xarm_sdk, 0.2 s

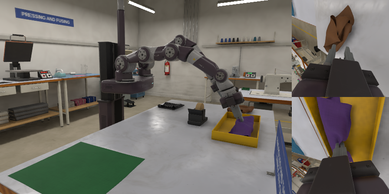R 706 -324 915, 42 -8 -90, -88 19 -43, 3. L 665 57 945, 57 -12 -81, -79 17 -58, 30. Base. Camera 594 -1331 1195, -33 93 -19, 94 33 0
right.set_servo_cartesian([706.3, -323.9, 915.3, -154.7, 0.3, -101.9])
right.set_gripper_position(30)
left.set_servo_cartesian([665.4, 56.5, 944.7, -144.2, -0.2, -102.0])
left.set_gripper_position(274)
base.move(0.0, 0.0, 0.0)

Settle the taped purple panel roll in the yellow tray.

right.set_servo_cartesian([706.7, -324.7, 918.8, -154.3, 0.5, -101.9])
right.set_gripper_position(328)
left.set_servo_cartesian([665.4, 56.4, 944.7, -144.3, -0.2, -102.0])
base.move(-0.1, -0.1, 0.0)
